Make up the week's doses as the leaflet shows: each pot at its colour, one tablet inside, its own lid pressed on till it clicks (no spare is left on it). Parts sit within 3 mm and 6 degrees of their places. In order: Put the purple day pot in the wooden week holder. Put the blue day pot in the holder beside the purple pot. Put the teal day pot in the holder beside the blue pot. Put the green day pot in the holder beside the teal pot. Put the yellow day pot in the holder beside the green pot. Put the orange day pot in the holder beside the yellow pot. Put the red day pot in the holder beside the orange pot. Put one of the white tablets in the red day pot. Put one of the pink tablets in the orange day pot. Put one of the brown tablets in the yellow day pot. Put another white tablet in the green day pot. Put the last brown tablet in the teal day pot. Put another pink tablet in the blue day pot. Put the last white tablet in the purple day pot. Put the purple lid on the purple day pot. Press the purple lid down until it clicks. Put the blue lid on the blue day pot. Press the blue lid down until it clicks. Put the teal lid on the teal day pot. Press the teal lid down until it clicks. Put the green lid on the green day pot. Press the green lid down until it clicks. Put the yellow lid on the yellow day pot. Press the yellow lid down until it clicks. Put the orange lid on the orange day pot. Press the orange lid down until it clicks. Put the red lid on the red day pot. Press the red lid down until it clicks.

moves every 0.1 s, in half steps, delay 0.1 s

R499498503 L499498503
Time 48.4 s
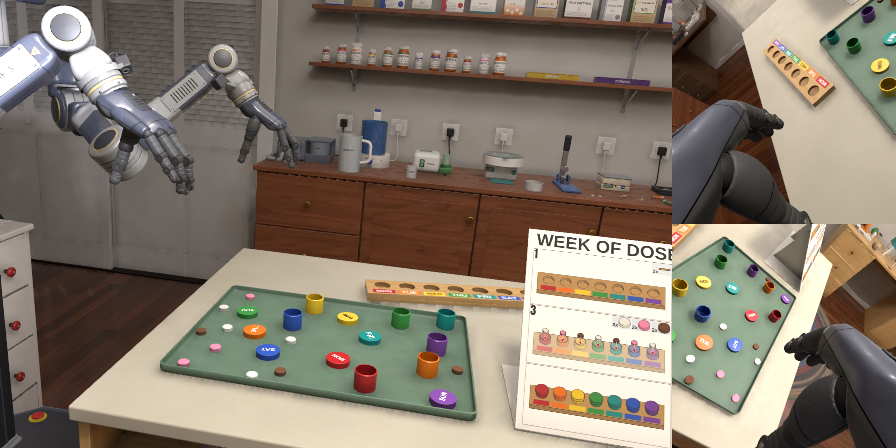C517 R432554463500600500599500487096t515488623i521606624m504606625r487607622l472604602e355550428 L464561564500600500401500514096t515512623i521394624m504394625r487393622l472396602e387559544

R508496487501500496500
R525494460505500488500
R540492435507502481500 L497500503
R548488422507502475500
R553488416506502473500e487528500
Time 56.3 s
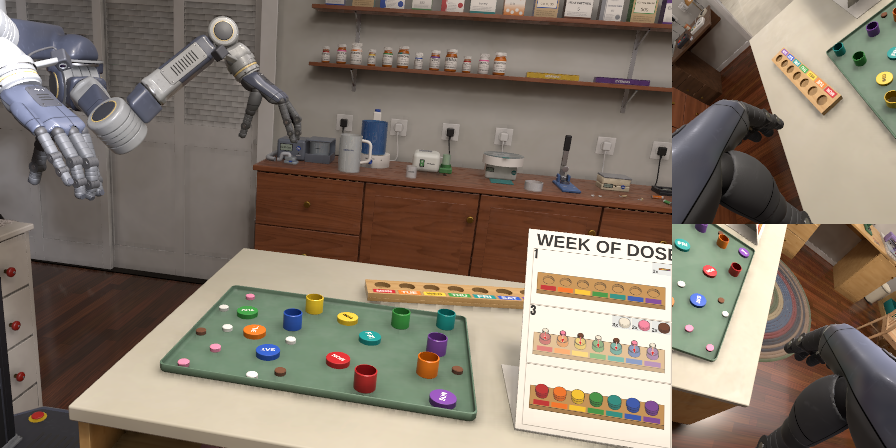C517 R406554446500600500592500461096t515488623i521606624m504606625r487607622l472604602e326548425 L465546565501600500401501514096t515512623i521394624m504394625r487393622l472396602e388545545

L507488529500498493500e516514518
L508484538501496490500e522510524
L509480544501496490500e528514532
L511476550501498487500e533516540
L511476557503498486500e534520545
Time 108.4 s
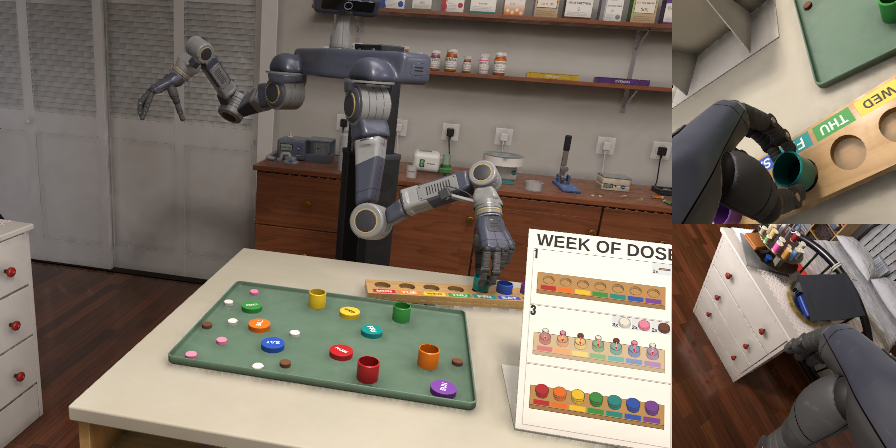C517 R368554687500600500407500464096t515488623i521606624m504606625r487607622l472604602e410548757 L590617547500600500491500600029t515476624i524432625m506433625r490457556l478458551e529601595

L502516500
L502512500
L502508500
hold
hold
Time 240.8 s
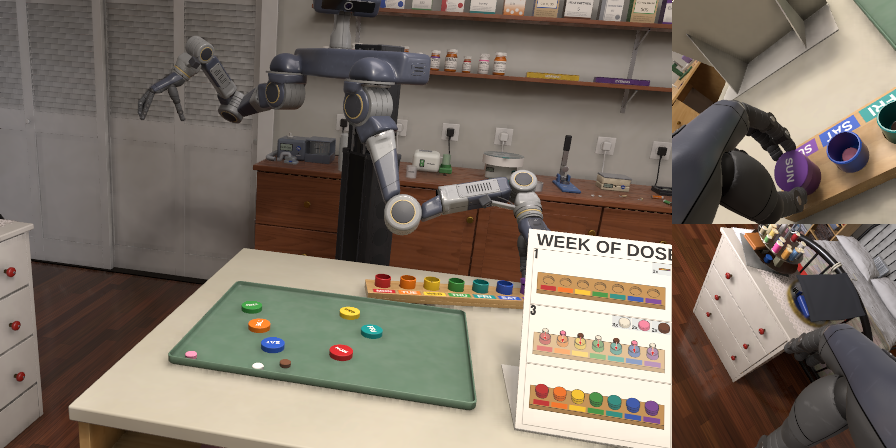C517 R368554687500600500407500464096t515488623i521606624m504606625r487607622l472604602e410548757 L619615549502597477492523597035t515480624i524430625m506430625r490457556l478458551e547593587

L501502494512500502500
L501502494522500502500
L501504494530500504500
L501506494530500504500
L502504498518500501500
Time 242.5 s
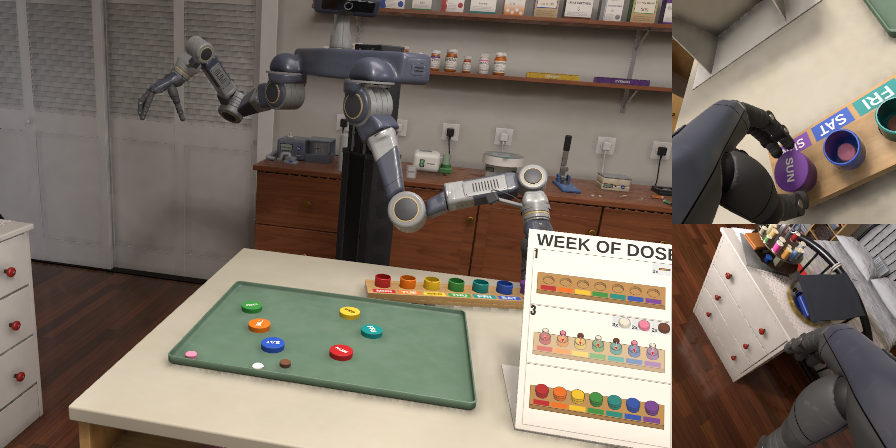C517 R368554687500600500407500464096t515488623i521606624m504606625r487607622l472604602e410548757 L619616548500600500492500600048t515486625i524423625m506423626r490458557l478459552e550590584

Lr500501504l500501503
Ll500500502
L500496500r500500502l500500502
L500490500r500500502
L501486506r500500502l501500502
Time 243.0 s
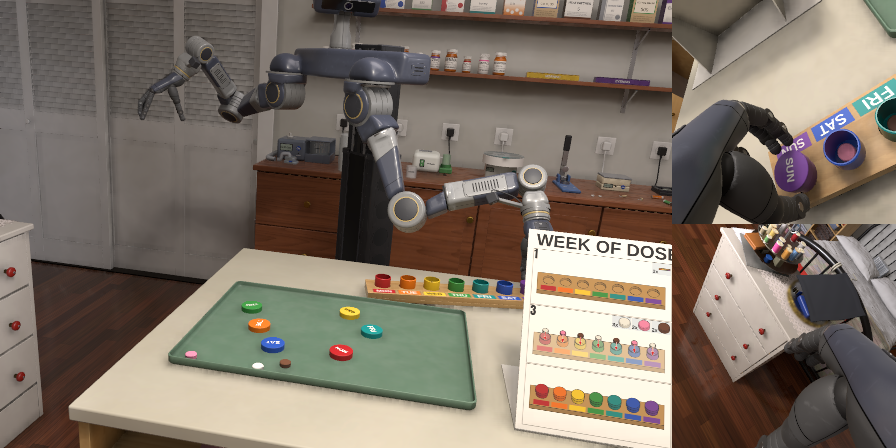C517 R368554687500600500407500464096t515488623i521606624m504606625r487607622l472604602e410548757 L618616547500600500492500600050t515486625i524421625m506421626r490460563l478461557e550590584

L499484514r500500502
L499486528r500500502l500500502e500500500
L496496544r500500502e496502501
L496508542l500500501e492504500
L498518522e492502499
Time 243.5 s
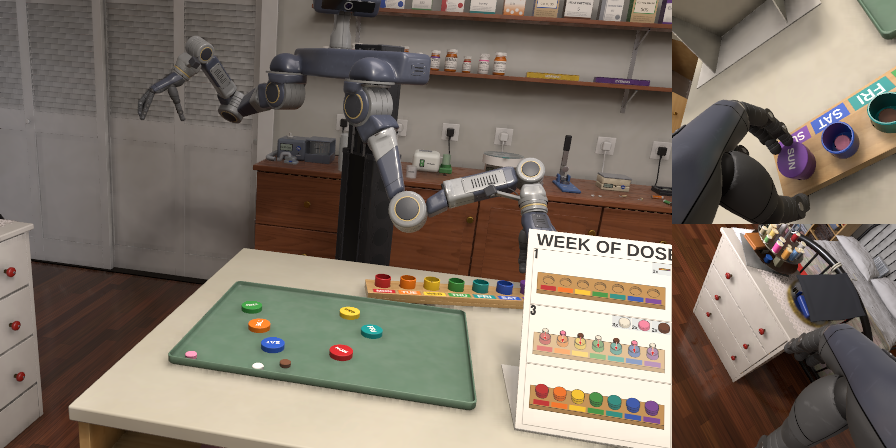C517 R368554687500600500407500464096t515488623i521606624m504606625r487607622l472604602e410548757 L618613554500600499492501600050t515486625i524421625m506421626r490460566l478461559e549590584

L501524506e492502499
L501534504
L501542504i499500500
L501544504
L501538504
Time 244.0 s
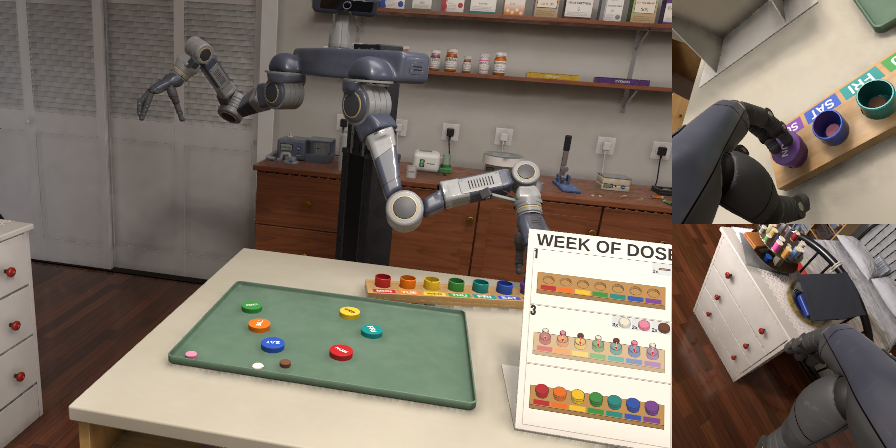C517 R367554687500600500407500464096t515488623i521606624m504606625r487607622l472604602e410548758 L617615556501600495492505600050t515486625i524420625m506421624r490460566l478461559e548591584

L502524502
L502510500
L502494500i499501502m501500502
L503490484
L505492452i500501500
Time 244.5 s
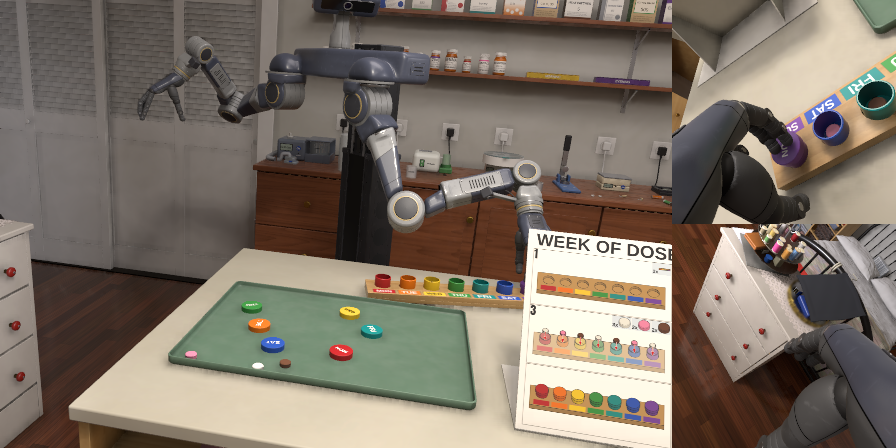C517 R368554686500600500407500464096t515488623i521606624m504606625r487607622l472604602e410548757 L618614556500600498492502600050t515486625i523420626m507421626r490460566l479461559e549590583

L506500448m500500499
L503508472
L501514494i500499500
L500516500
L502512502
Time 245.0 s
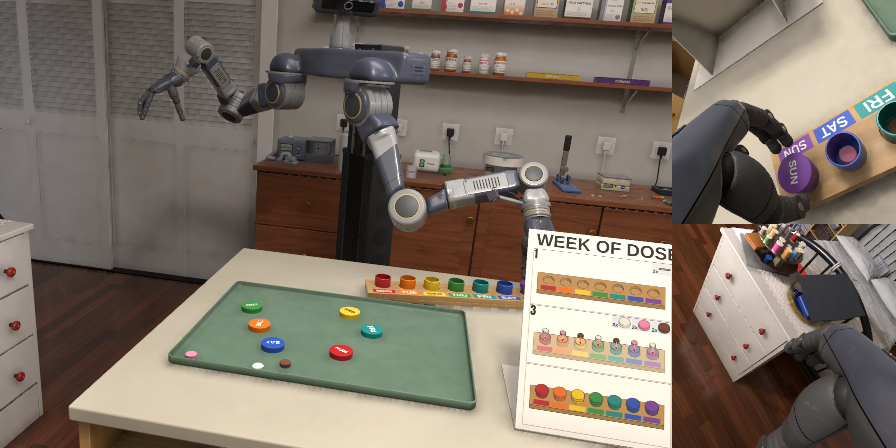C517 R368554687500600500407500464096t515488623i521606624m504606625r487607622l472604602e410548757 L618616547500600500492500600050t515486625i523421626m507421625r490460566l479461559e549589581

hold
hold
hold
Lt500495500i500505500m500505500
hold
Lt500495500i500506500m500505500
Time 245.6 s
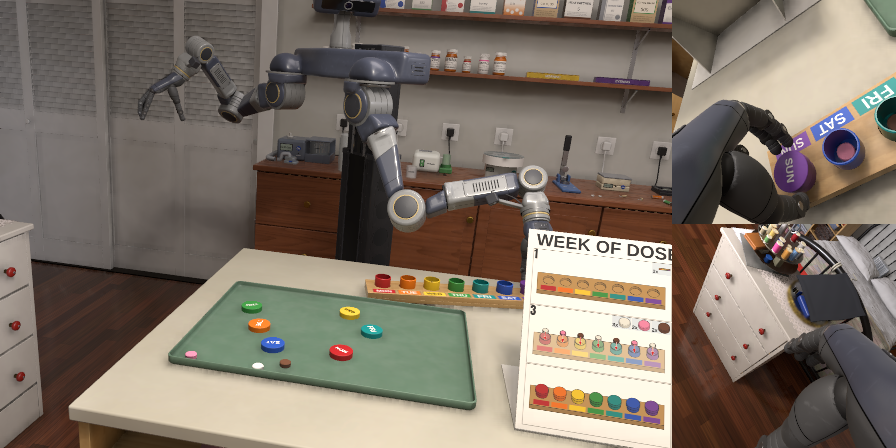C517 R368554687500600500407500464096t515488623i521606624m504606625r487607622l472604602e410548757 L619617548500600500492500600043t515482625i523424626m507424625r490460566l478461559e549589581

Lt500496500i500506500m500505500
Lt500495500i500506500m500505500
L500500500t500500499i500501499m500505500
Lt500497499i500503499m500501500
Lt500491498i500505499m499501499r500500499l500500499
Lt501486498i500506499m499503498r500500497l501500497
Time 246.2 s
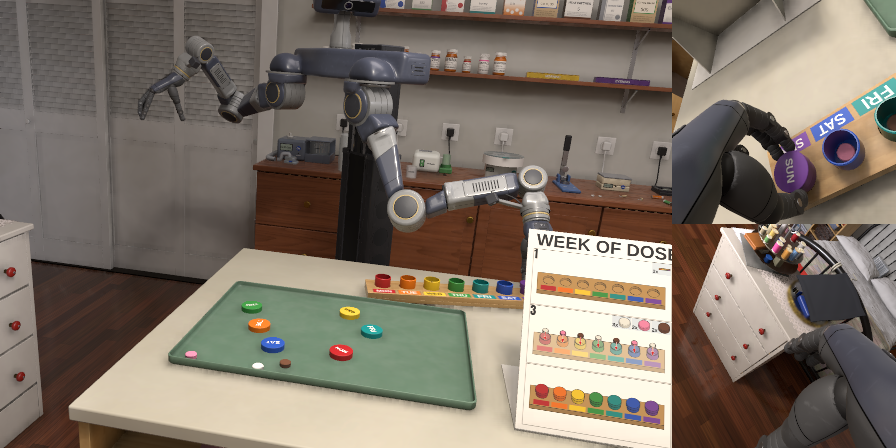C517 R368554687500600500407500464096t515488623i521606624m504606625r487607622l472604602e410548757 L618617547500600500492500600037t515481624i524429625m507429625r490460566l478461559e549589581

Li499507499m500505498
L500496502r500500497l501499497
L500492502r500500497
L502486500r500500497l500500498
L502482500r500500497l500500498
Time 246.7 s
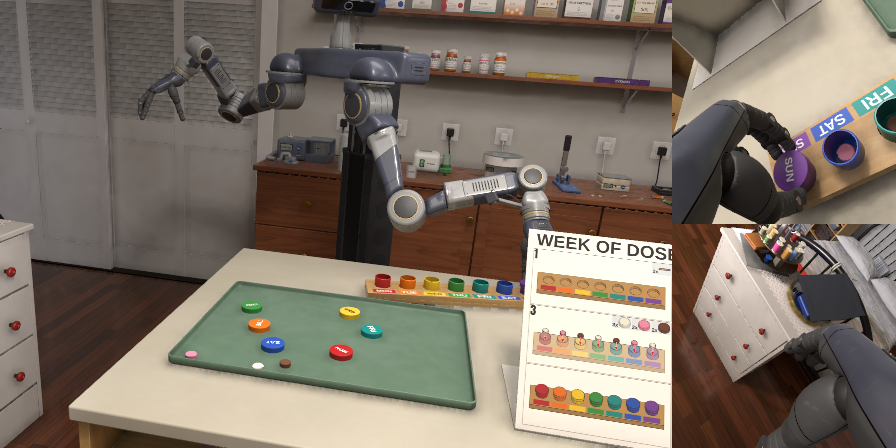C517 R368554687500600500407500464096t515488623i521606624m504606625r487607622l472604602e410548757 L618616547500600500492500600035t515479624i524429626m506429625r490460561l479460555e549588581

L502484502
L502488502r500499497l500499498
hold
hold
L500498500r500499499l500499499
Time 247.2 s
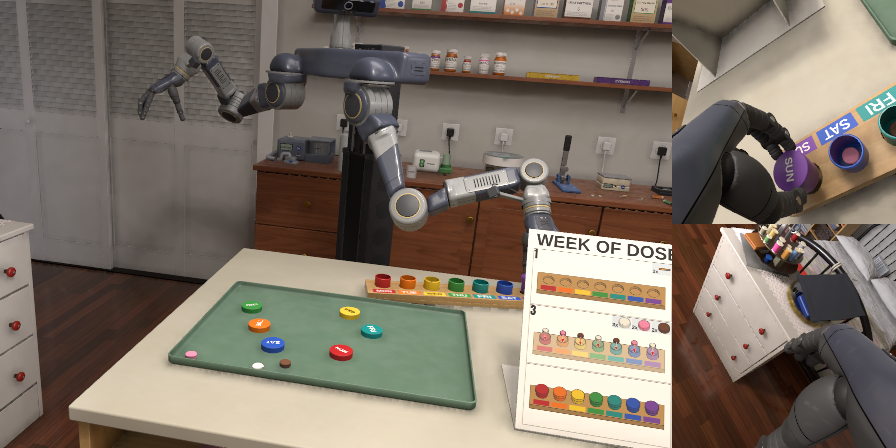C517 R368554687500600500407500464096t515488623i521606624m504606625r487607622l472604602e410548757 L618612547500600500492500600035t515480624i524429626m506429625r490459557l478459552e550588580

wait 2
Lr499499499l500499499
L502502502
L501504504
L499508504
L500512502
L502514500
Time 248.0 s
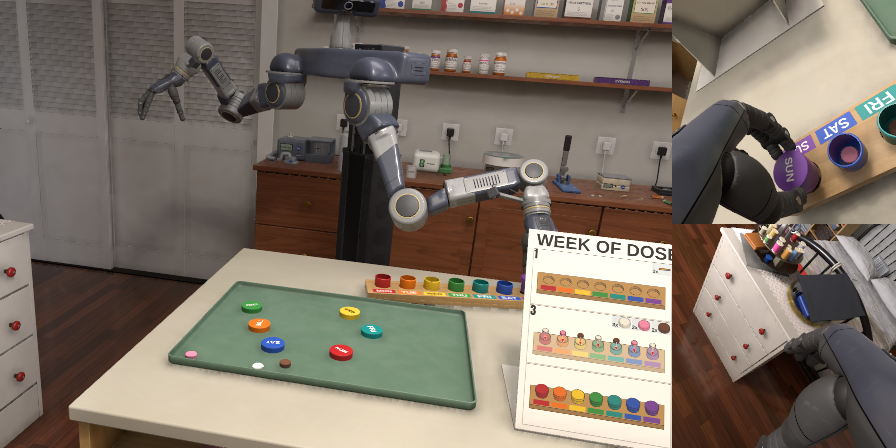C517 R368554687500600500407500464096t515488623i521606624m504606625r487607622l472604602e410548757 L618614548500600500492500600035t515480624i524429626m506429625r490458556l478458551e549588581

L502518500
L502516502
hold
hold
hold
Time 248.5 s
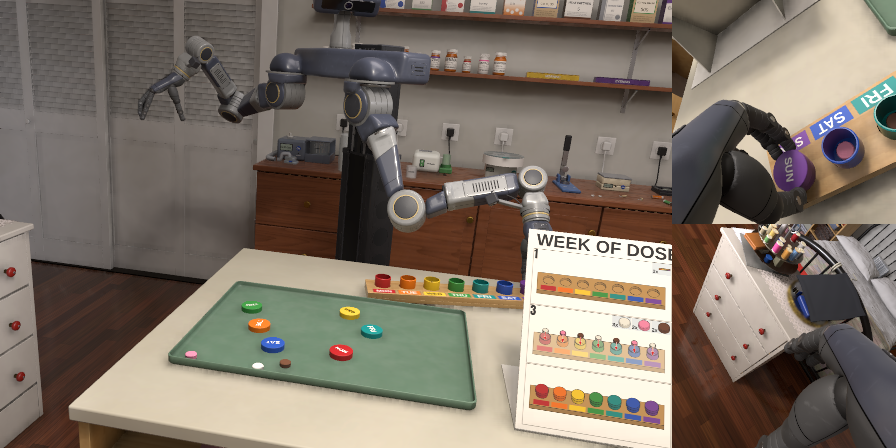C517 R368554687500600500407500464096t515488623i521606624m504606625r487607622l472604602e410548757 L619617548500600500492500600036t515480624i524429626m506429625r490458556l478458551e549589582

Lt501494499i499504499m500502499
Lt500499500i500500501m500501500
Lt500501500i500498500m500498500
Lt500503500i500497500m500497500
Lt500504500i500496499m500496500
Lt500507500i500492500m500493500r500501502l500501501
Lt500504500r501503503l501502505
Li500496500r500501506l500501503
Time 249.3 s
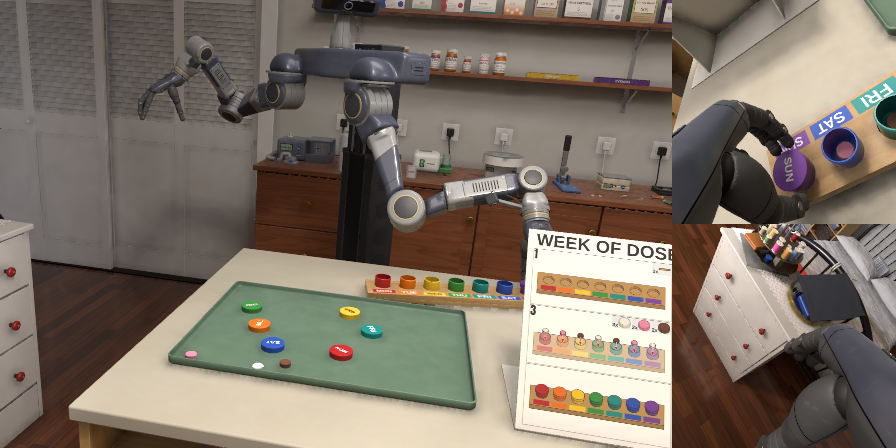C517 R368554687500600500407500464096t515488623i521606624m504606625r487607622l472604602e410548757 L619617548500600500492500600051t515487624i524420626m507421625r490459558l478459553e549589582

Lr500500504l501501505
Lr500500503l500500503
L494488497r500500502l500500502
L480466490r500500502l500500502
L456460475r500500502
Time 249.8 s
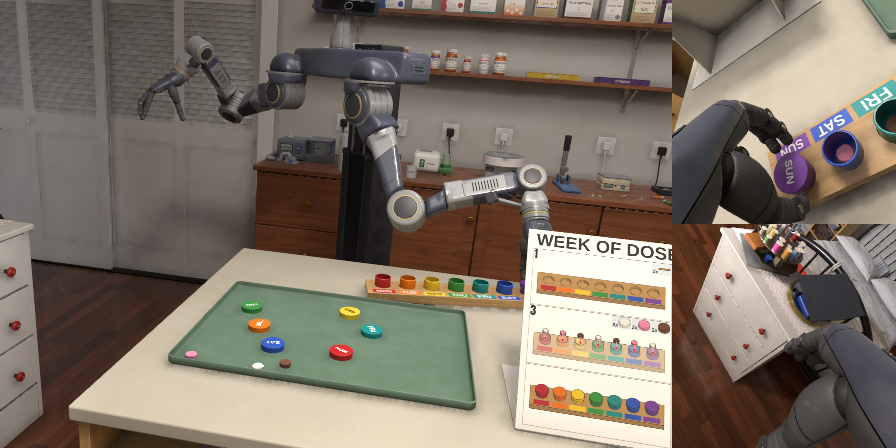C517 R368554687500600500407500464096t515488623i521606624m504606625r487607622l472604602e410548757 L617614547500600499492501600052t515487624i524419626m507420625r490460564l478460558e548589581

L430474462r500500502
L413490453r500500502l501501501
L408498450
L408500450
L410500450
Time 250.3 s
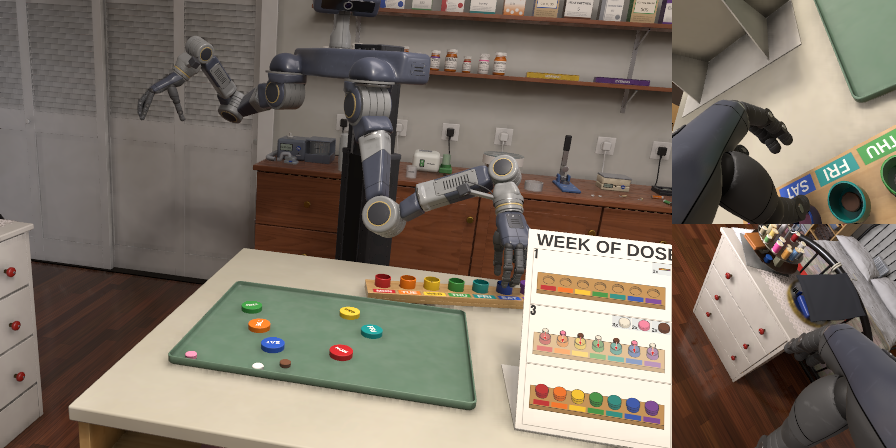C517 R368554687500600500407500464096t515488623i521606624m504606625r487607622l472604602e410548757 L594610534500600500492500600052t515487624i524419626m507420625r490460566l479461559e532595583

L412500451e446516516
L409500452
L409500452
L410500450
L410498450
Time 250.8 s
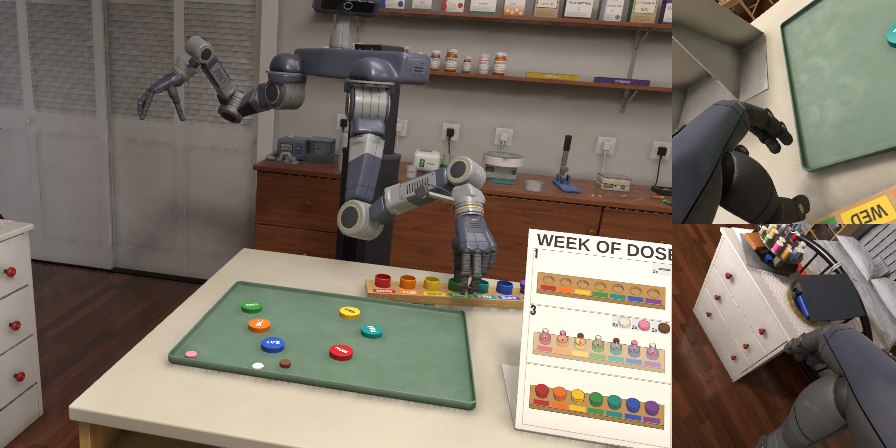C517 R368554687500600500407500464096t515488623i521606624m504606625r487607622l472604602e410548757 L569610520500600500492500600052t515487624i524419626m507420625r490460566l479461559e520599588

L410500450
L412500451500500500500
L410500450
L410498450
L410500450
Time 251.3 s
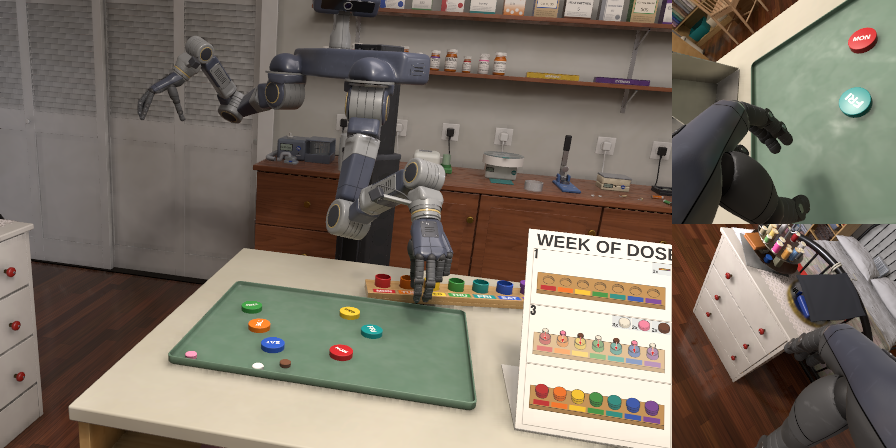C517 R368554687500600500407500464096t515488623i521606624m504606625r487607622l472604602e410548758 L543610506500600500492500600052t515487624i524419626m507420625r490460566l479461559e513599590

L410500450
L410500450
L410498450
L410498450
L409498452
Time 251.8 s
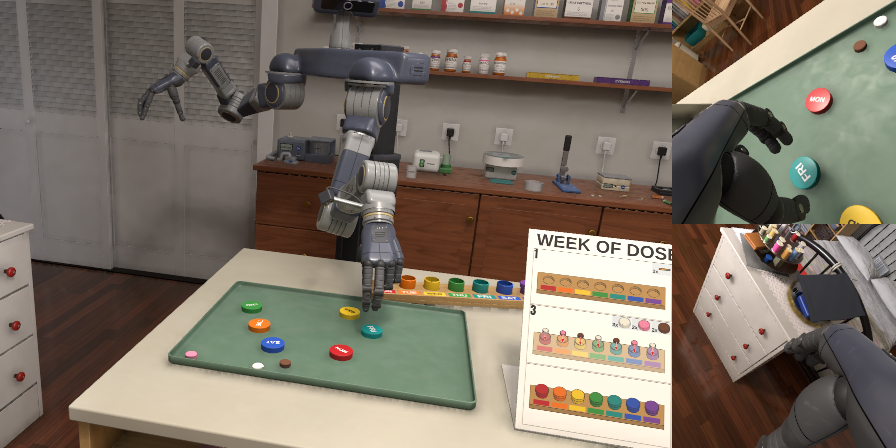C517 R368554687500600500407500464096t515488623i521606624m504606625r487607622l472604602e410548758 L518610492500600500492500600052t515487624i524419626m507420625r490460566l479461559e506595585

L409500452
L412500451
L410498450
L412502451
L413510453
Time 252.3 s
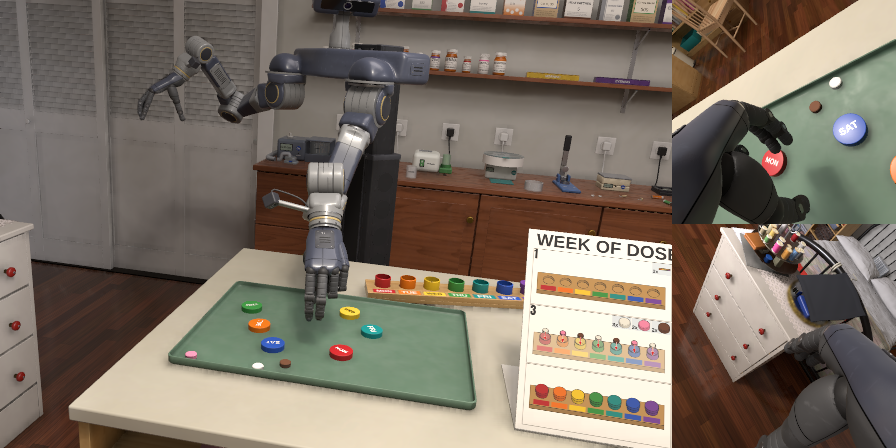C517 R368554687500600500407500464096t515488623i521606624m504606625r487607622l472604602e410548758 L493611478500600500492500600052t515487624i524419626m507420625r490460566l479461559e498587577

L428522462
L454534475
L478534488
hold
hold
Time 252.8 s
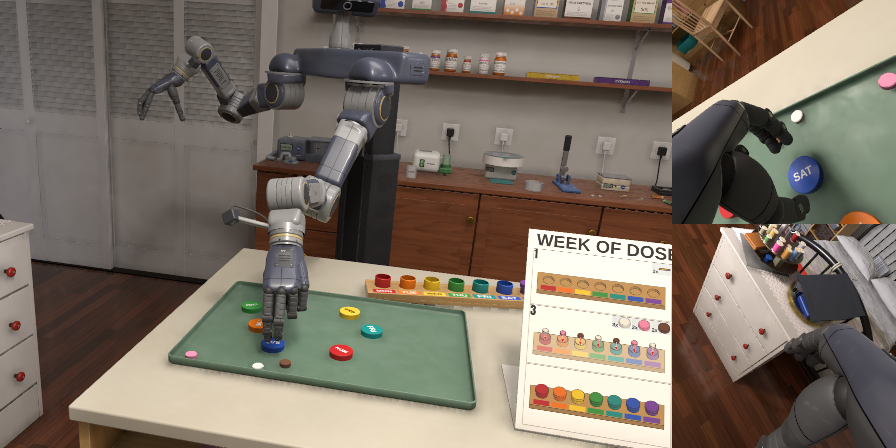C517 R368554687500600500407500464096t515488623i521606624m504606625r487607622l472604602e410548758 L481617472500600500492500600052t515487624i524419626m507420625r490460566l479461559e495583573

hold
L502500502
L502510500
L502526500
L502534500
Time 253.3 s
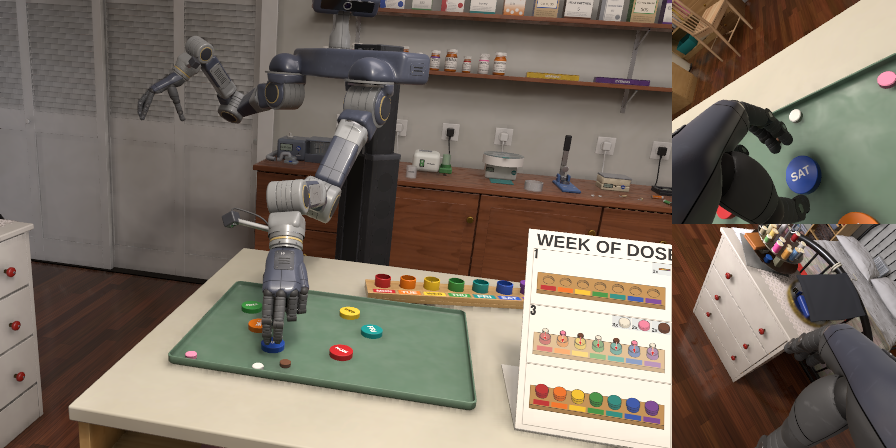C517 R368554687500600500407500464096t515488623i521606624m504606625r487607622l472604602e410548758 L481620472500600500492500600052t515487624i524419626m507420625r490460566l479461559e495584574

L502528500
L502518500
hold
hold
hold
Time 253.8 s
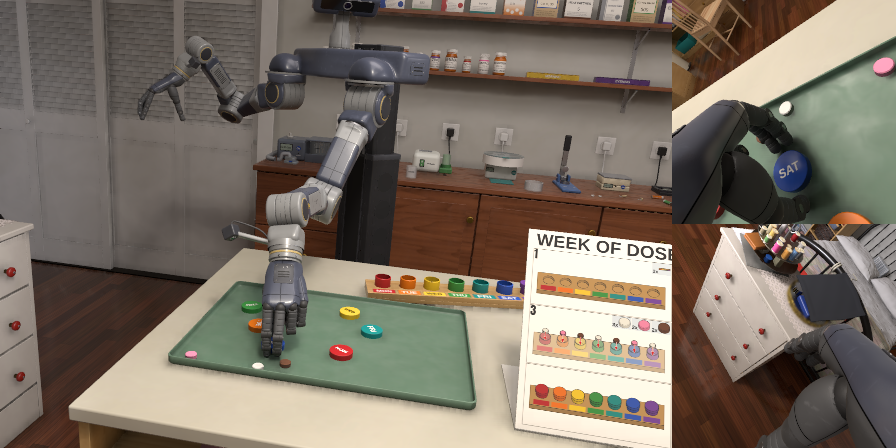C517 R368554687500600500407500464096t515488623i521606624m504606625r487607622l472604602e410548758 L481624472500600500492500600052t515487624i524419626m507420625r490460566l479461559e496584574

Lt500496500i500504500m500504501
Lt500495500i500505500
Li500505500m500505500
Lt500496500i500506500m500505500
Lt500496500i500506500m500505500
Lt500496500i500506500m500505500
